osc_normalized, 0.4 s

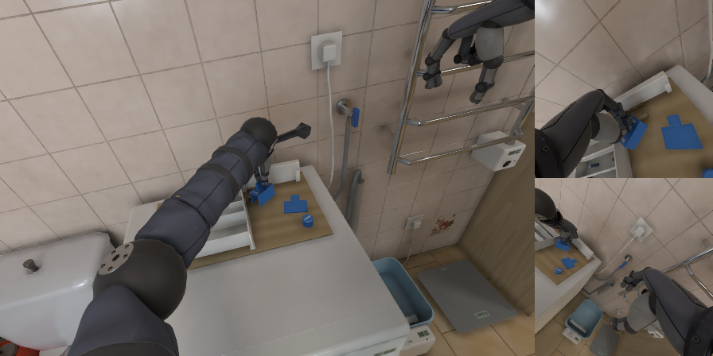R 474 -327 349, 0 0 -100, 100 0 0, 62, tips 15 8 124, 24 85 126, 6 85 125, -10 40 67, -21 39 60. L 712 -46 93, 0 0 -100, -100 8 0, 0, tips 16 -41 123, 23 -50 125, 5 -54 125, -10 -40 59, -21 -40 53. Base. Camera 183 99 548, 74 -22 -63, -38 -92 -12

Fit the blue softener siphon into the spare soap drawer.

[0.000, 0.000, 0.000, 0.000, 0.000, 0.000, -0.29, 0.000, 0.000, 0.000, 0.000, 0.000, 0.000, 0.000, 0.000, 0.000, 0.000, 0.000, 0.000, 0.000, 0.000, 0.000, -0.003, 0.042, 0.158, 0.001, 0.001, -0.042, 1.00, 0.000, 0.000, 0.000, 0.000, 0.000, 0.000, 0.000, 0.000, 0.000, 0.000, 0.000, 0.000, -0.002, -0.006, -0.011, 0.000, 0.000, 0.000]
